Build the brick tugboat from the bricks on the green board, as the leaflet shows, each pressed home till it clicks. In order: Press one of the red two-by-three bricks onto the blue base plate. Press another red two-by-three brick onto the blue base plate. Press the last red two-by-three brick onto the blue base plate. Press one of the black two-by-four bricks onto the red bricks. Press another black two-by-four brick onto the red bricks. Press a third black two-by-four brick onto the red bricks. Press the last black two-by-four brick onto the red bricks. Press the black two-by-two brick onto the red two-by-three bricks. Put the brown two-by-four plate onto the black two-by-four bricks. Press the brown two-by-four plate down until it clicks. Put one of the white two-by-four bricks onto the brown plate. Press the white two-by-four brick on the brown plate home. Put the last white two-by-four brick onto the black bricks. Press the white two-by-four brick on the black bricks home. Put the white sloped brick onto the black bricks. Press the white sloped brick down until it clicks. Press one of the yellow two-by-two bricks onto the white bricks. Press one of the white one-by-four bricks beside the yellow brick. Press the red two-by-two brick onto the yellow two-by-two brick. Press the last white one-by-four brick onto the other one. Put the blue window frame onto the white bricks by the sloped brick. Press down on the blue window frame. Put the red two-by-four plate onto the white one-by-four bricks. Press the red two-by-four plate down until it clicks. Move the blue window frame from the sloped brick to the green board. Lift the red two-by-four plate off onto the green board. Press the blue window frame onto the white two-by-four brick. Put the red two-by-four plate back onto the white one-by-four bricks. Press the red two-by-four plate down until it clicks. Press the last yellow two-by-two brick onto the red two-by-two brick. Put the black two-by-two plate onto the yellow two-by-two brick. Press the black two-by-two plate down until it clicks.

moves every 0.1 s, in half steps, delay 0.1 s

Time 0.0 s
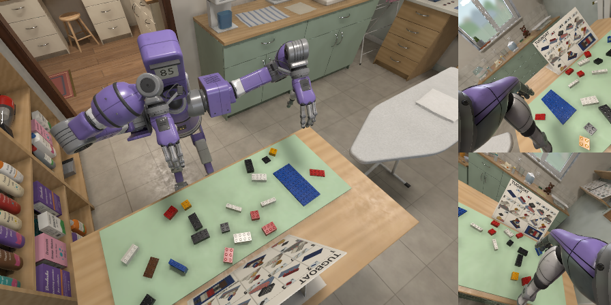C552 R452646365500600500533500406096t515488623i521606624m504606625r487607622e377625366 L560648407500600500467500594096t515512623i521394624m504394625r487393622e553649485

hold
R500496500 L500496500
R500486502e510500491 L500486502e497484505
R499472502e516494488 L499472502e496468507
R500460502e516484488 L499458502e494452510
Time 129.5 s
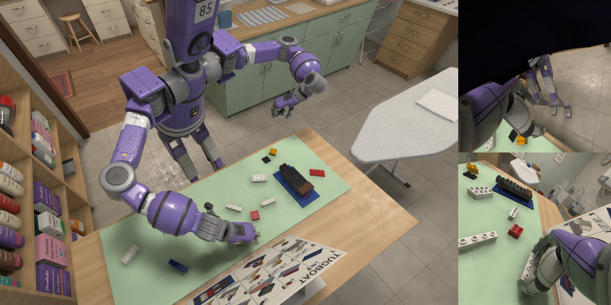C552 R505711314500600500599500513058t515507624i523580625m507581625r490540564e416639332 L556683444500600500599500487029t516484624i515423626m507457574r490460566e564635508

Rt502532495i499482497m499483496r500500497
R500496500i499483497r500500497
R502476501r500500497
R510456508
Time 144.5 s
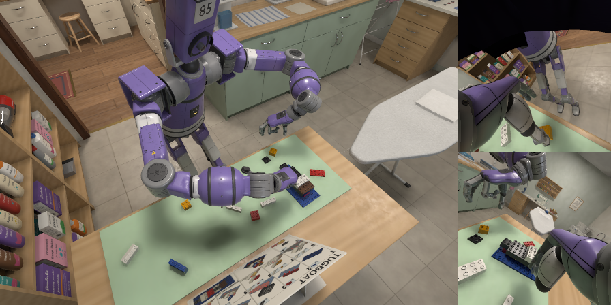C552 R541687353516598514584479550000t521544580i518546624m506543575r490540566e441639334 L543689417500600501600500490086t515503625i524402626m506402625r490460566e569642483

R400486452492500510500e416476485 L456530403498496499500
R401486454493498512500e420478490 L456530403500496498500
R401488454493498512500e421480494 L456532403500496500500
R403486453492500510500 L459528405
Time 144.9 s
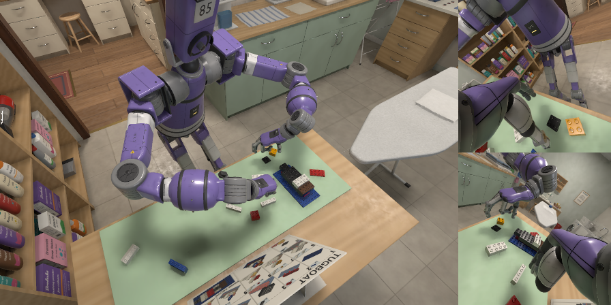C552 R520684343509599508585488552000t521544580i518546624m506543575r490540566e424635332 L534695397500600501600500493088t515505625i524401625m506401625r490460566e567647463

R403486453492500510500 L461528413498498500500
R404486453492500510500 L465524424498496499500
R407488456492500510500 L474520442
R421494463492500510500 L485512462
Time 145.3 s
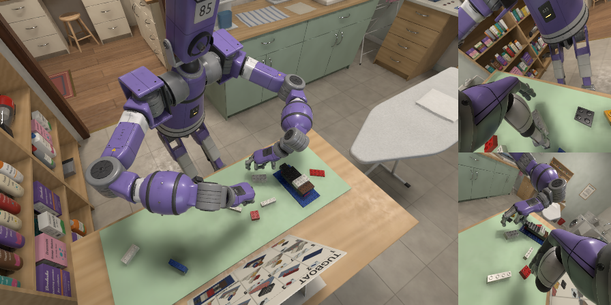C552 R500681333503600502586496552000t521544580i518546624m506543575r490540566e408632333 L527700381500600501600500495088t515505625i524401625m506401625r490460566e562650447

R447506476e465490508
R472512486 L499500496
R488508495499500502500
R498504499
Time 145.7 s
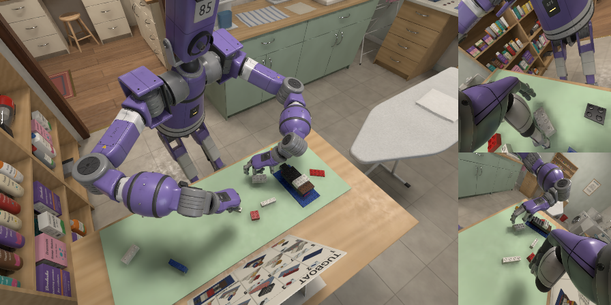C552 R492683329500600500586500552000t521544580i518546624m506543575r490540566e403631334 L526701379500600500600500495088t515505625i524401625m506401625r490460566e560650446

hold
hold
hold
L501500496500496500500
L500500492500490500500
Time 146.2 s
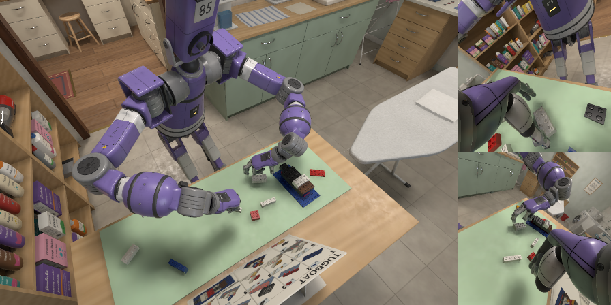C552 R492683329500600500586500552000t521544580i518546624m506543575r490540566e403631334 L527701379500600500600500496088t515505625i524401625m506401625r490460566e561650446

L500500490500488500500
L500500492500490500500
hold
L500500498
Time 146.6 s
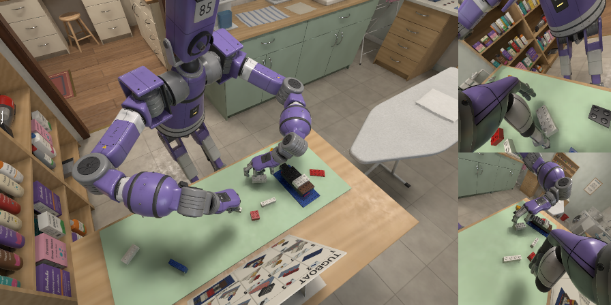C552 R492683329500600500586500552000t521544580i518546624m506543575r490540566e403631334 L527701377500600500600500502088t515505625i524401625m506401625r490460566e561650446

hold
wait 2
L500520502500498500500t500497500i500505500m500505500
L501540504e499512506
L501550504i500505500m500505500
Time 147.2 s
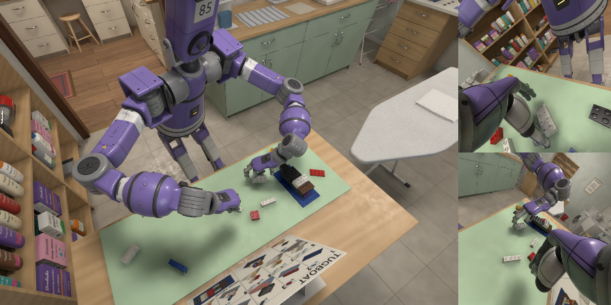C552 R492683329500600500586500552000t521544580i518546624m506543575r490540566e403631334 L526705377500600500600500503081t515502625i524406625m506405625r490460566e560652446

L500544502t500498499i500505500m500505500
L498530500t500497499i500505500m500505500
Lt500497500i500505500m500505500
Lt500495500i500505500m500505500
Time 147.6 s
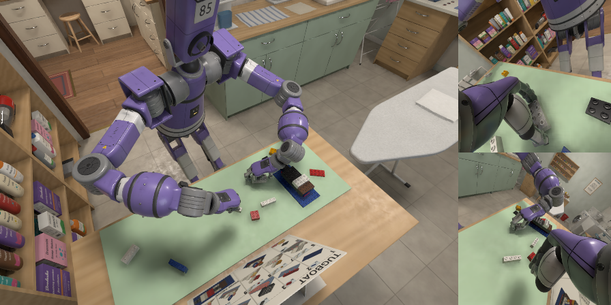C552 R492682329500600500586500552000t521544580i518546624m506543575r490540566e403631334 L526711377500600500600500503072t515499624i524412625m506411625r490460566e559654446

Lt500494500i500505500m500505500
Li500505500m500505500
Lt500495500i500505500m500505500
Lt500495500i500505500m500505500
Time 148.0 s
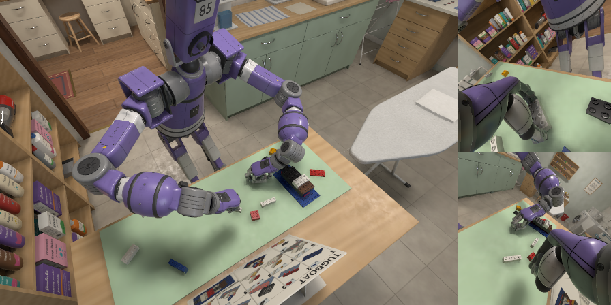C552 R492683329500600500586500552000t521544580i518546624m506543575r490540566e403631334 L526710377500600500600500503061t515494624i524417625m506417625r490460566e559654446

Lt500499500i500500499m501500500
Lt501488500i500505500m500504499r500500499
Lt501476498i499510499m500510498r500500497
Lt502467495i499515499m499515497
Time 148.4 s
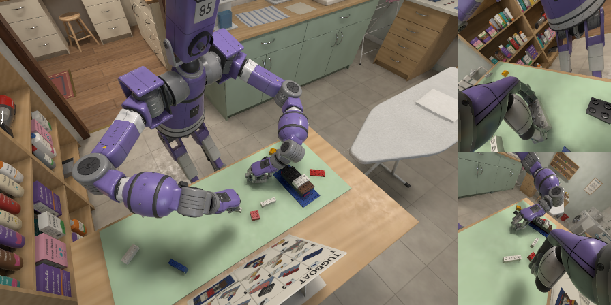C552 R492683329500600500586500552000t521544580i518546624m506543575r490540566e403631334 L526710377500600500600500503059t515492624i524418625m507418625r490460565e559654446

Lt502469495i499516498r500500497
Lt502468494i499517497m499517496r500500497
hold
Li498517498r500500497
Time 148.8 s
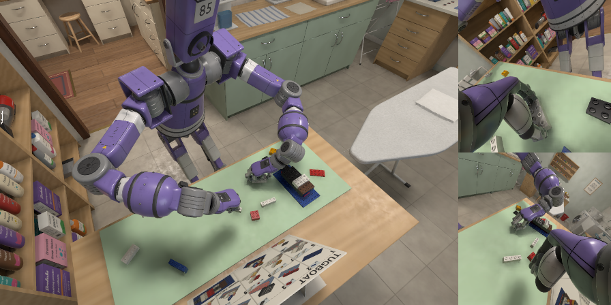C552 R492683329500600500586500552000t521544580i518546624m506543575r490540566e403631334 L526710377500600500600500503057t515491624i524419625m506418625r490460561e559654446

hold
L500496500r500499497
L502478500500498500500
L508456500500496500500
